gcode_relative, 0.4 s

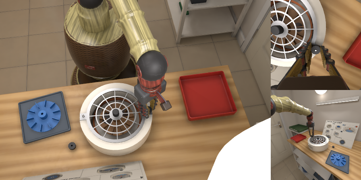R 538 399 116, 0 1 -100, -78 63 0, 25. Camera 942 459 1025, -45 -12 -88, -25 97 0

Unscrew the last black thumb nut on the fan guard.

G91 G1 X0.1 Y-0.1 Z0.0 A-0.2 B-0.4 C41.1 S17.2
